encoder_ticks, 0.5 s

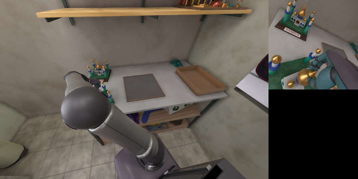R joints -54 33 -40 84 -17 53 75, 595 151 968, 3 0 -100, 71 -70 2, 15, tips 15 30 124, 23 59 125, 6 60 125, -10 43 56, -22 41 51. Torso joints 578. Base. Camera 13 117 1466, 62 -34 -71, -47 -88 0
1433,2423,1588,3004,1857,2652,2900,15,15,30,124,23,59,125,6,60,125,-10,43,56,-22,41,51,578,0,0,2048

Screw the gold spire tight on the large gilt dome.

1548,2682,1525,2600,2065,3232,3357,1,16,50,117,22,50,122,6,49,121,-10,43,56,-21,42,51,578,0,0,2048
